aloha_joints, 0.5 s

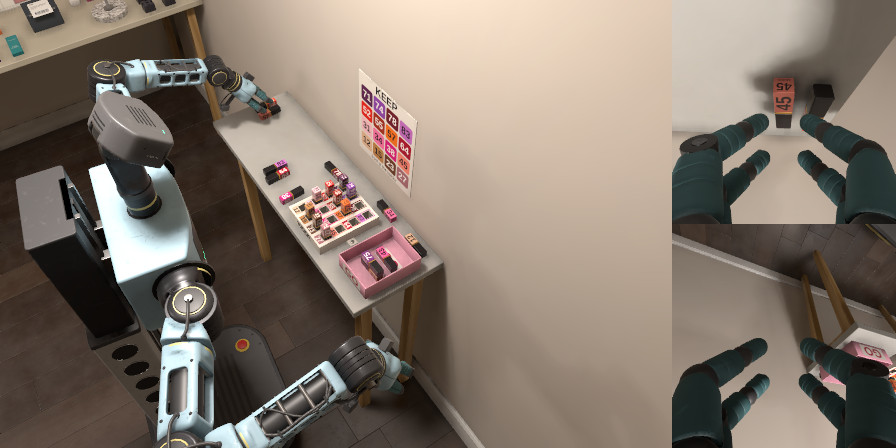R joints 88 114 -76 122 107 -74 -110, 373 -431 187, 41 22 -88, -48 88 0, 27, tips 19 -22 131, 19 21 131, -19 21 131, -19 -21 131. L joints 56 102 -75 97 87 -36 -78, 465 585 63, 57 12 -81, -20 98 0, 25, tips 19 21 131, 19 -21 131, -19 -21 131, -19 21 131. Torso joints 584. Base. Camera 123 -836 1228, 23 58 -78, 91 -42 -4
[0.986, 1.772, -1.301, 1.696, 1.521, -0.636, -1.363, 0.23, 0.019, 0.021, 0.131, 0.019, -0.021, 0.131, -0.019, -0.021, 0.131, -0.019, 0.021, 0.131, 1.543, 1.994, -1.320, 2.130, 1.868, -1.297, -1.925, 0.24, 0.019, -0.022, 0.131, 0.019, 0.021, 0.131, -0.019, 0.021, 0.131, -0.019, -0.021, 0.131, 0.584, 0.000, 0.000, 0.000]

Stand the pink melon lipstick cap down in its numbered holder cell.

[0.956, 1.737, -1.332, 1.673, 1.486, -0.579, -1.334, 0.23, 0.019, 0.021, 0.131, 0.019, -0.021, 0.131, -0.019, -0.020, 0.131, -0.019, 0.021, 0.131, 1.543, 1.994, -1.319, 2.130, 1.868, -1.297, -1.925, 0.24, 0.019, -0.022, 0.131, 0.019, 0.021, 0.131, -0.019, 0.021, 0.131, -0.019, -0.021, 0.131, 0.584, 0.000, 0.000, 0.000]
